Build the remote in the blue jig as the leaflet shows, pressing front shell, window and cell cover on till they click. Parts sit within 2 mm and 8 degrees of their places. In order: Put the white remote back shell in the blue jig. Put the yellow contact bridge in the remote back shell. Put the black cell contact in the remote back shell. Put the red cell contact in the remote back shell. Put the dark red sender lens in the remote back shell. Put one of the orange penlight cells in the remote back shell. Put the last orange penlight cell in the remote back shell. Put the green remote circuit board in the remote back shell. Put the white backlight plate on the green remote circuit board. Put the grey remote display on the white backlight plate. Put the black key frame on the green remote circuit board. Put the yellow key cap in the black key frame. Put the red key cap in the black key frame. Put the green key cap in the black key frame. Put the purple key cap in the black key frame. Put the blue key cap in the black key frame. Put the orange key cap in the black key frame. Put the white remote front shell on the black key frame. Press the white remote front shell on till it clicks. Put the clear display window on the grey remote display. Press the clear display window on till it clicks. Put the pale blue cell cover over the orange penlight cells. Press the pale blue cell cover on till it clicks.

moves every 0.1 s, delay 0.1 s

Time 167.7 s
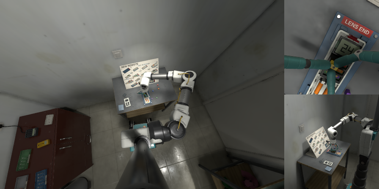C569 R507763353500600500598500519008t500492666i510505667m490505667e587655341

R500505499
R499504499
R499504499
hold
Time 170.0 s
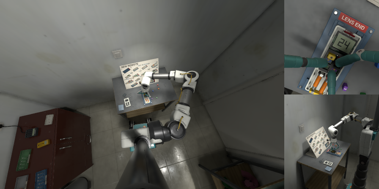C569 R509760352500600500598500518015t500486667i512507668m488507667e590653339

R530494525500520500500e524497487
R544492536500529500500e532494482
R554490544500536500500
R560489548500540500500
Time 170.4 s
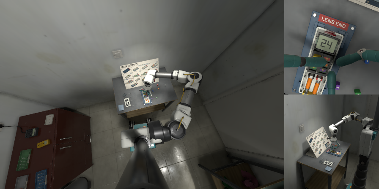C569 R517759359500600500600500501020t500483667i514508668m486508668e596652336

R560489548500540500500
R556489546500537499500
R548490539500532499500
R539492532500526499500
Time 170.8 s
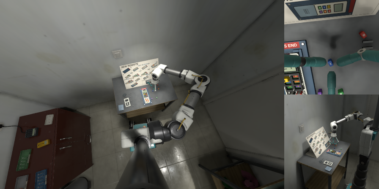C569 R535756374499600500591501458020t500483667i514508668m486508668e606652330

R528493523501519499500
R518495515501513499500
R510497508
R504498503500504500500
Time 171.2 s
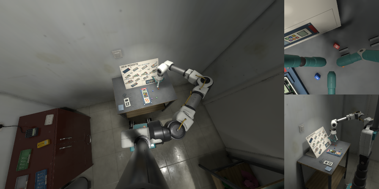C569 R546754383500600500578500437020t500483667i514508668m486508668e609652327

hold
hold
hold
R499508501
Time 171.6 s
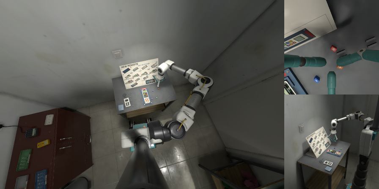C569 R547753384500600500576500435020t500483667i514508668m486508668e609652327

R500519503
R500532505e491513507
R500539506501501500500
R500536505
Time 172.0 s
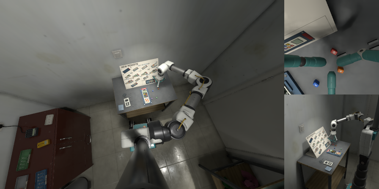C569 R547759385500600499576500435020t500483667i514508668m486508668e608654328

R500529502
R500520500
R500513500
R499507499
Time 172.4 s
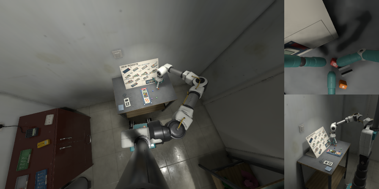C569 R548769387500600500575500434020t500483667i514508668m486508668e605658330

hold
hold
R499499499
hold
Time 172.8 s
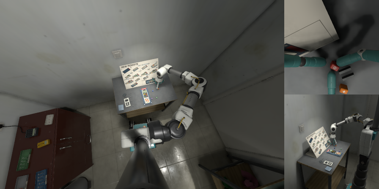C569 R548772387500600500575500434020t500483667i514508668m486508668e605659330

hold
Rt500505500i495498500m504497500
R500499498
Rt500505500i496497500m504498500
Rt500501499i499499499m502500499
Rt500502499i497498498m503499498
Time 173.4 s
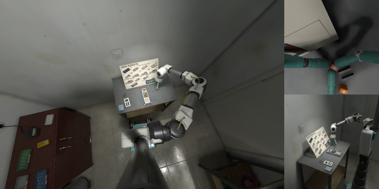C569 R548772387500600500575500434010t500489667i510505668m489506668e605659330

Ri497499498
Rm503498498
hold
hold
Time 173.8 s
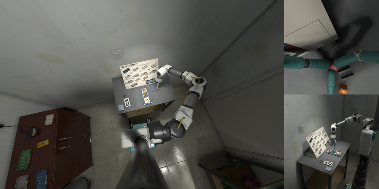C569 R548772387500600500575500434009t500490666i510505667m489505667e605660330

hold
hold
R499491499
R499483499
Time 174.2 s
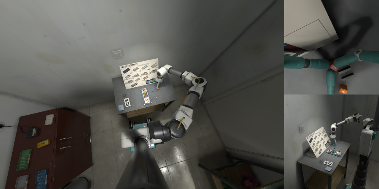C569 R548772387500600500575500434009t500490666i510505667m489504667e605660330

R499475499
R498470497500503500500
R491470491500516500500
R482474482500532500500
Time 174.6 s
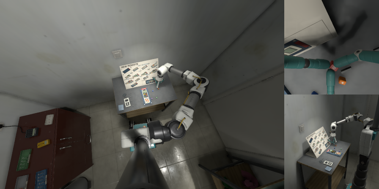C569 R548764387499600500574501433009t500490666i510505667m489504667e606657329

R474482475500547499500e499489501
R468490470499556500500e495492504
R466495468499561500500e492494506
R466498467499563500500
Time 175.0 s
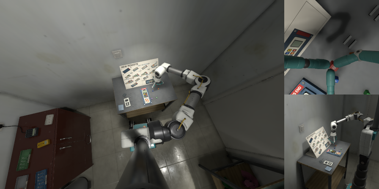C569 R540759379500600501533501406009t500490666i510505667m489504667e606653329

R465498467500564500500
R465499467500564500500
R465499466500564500500e487499509
R465499467500564500500e485500510
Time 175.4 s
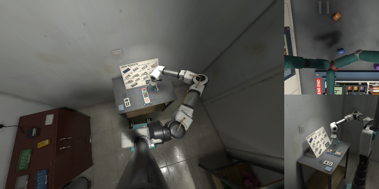C569 R529759369500600501464501407009t500490666i510505667m489504667e603652332

R466498468500562500500e485499510
R468498470500558500500e484501510
R473500474499550500500e487503508
R478503479499540500500e488505507
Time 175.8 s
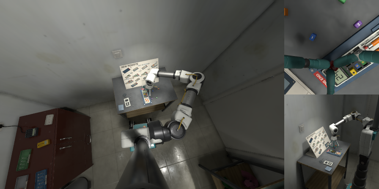C569 R519759359500600501414501449009t500490666i510505667m489504667e597651335

R486506486500527501500e492505504
R492509491500515500500
R496507495500507500500
hold
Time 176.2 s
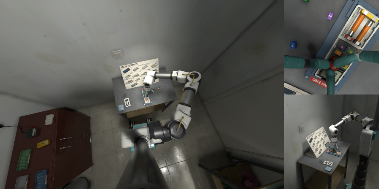C569 R514761355500600500403500476009t500490666i510505667m489504667e594653338

R499501499
hold
hold
R499501499500496500500
R499503499499493501500
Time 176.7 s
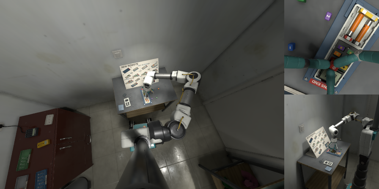C569 R514762355500600500403500477009t500490666i510505667m489504667e593653338

R499504499
R500504499
R500505499
R500505499
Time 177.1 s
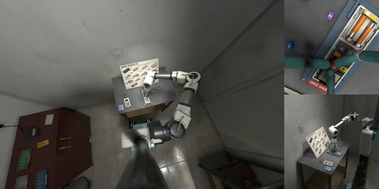C569 R514763355499600499404499472009t500490666i510505667m489504667e594654338

R499506499
R499505499
R499505499
R499504498
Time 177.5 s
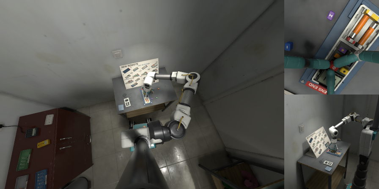C569 R514765355499600499404499471009t500490666i510505667m489504667e593655338

hold
hold
R499499499
hold
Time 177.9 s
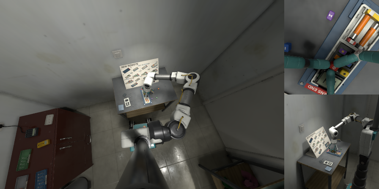C569 R514766355499600499404499471009t500490666i510505667m489504667e593656338

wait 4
R499498499m502501500
R499496499t500497500i500501499m500502500
R499495499t500495501i502502500m498503500
R499492499i503503500m498503500
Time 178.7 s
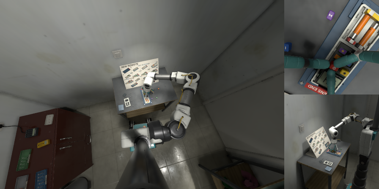C569 R514766355499600499404499471011t500488667i510505667m489506667e593656338

R499490499
R498487499
R497486499
R495487500
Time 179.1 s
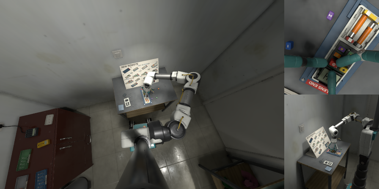C569 R514763355499600499404499471017t500485667i513508667m487508667e594655338

R493489501
R493493500
R495496500
hold
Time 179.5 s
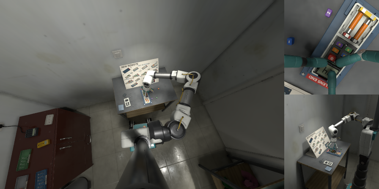C569 R512760355499600499404499471017t500485667i513508667m487508667e593653338

hold
hold
R506497497500497499500t500498500i501501500m498500500
R516495494500494499500
R533492488501489500500
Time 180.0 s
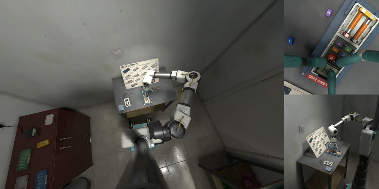C569 R513760355500600499405499470019t500484667i514508667m486508667e593653338

R547489483501485500500e548490470
R555488481501483500500e553491463
R556487481500482500500e553491459
R549489483500484499500
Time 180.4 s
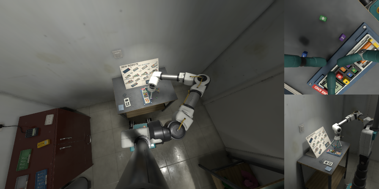C569 R527757351499600500411500455020t500483667i514509667m486508667e605651331

R541490485500486499500
R529492489500490499500
R519494492500493500500
R510497495
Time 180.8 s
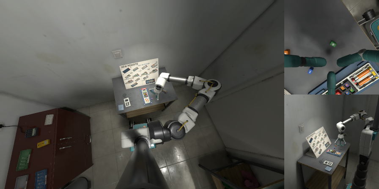C569 R540754346500600500418500443020t500483667i514509667m486508667e617649319

hold
hold
R499498499500500499500
hold
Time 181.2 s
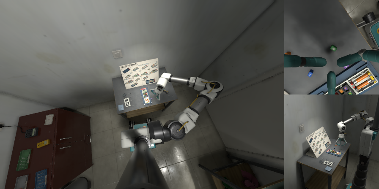C569 R542753346499600500419500441020t500483667i514509667m486508667e620649317

hold
R501509498500501500500
R503519498500502500500
R506532496500503500500
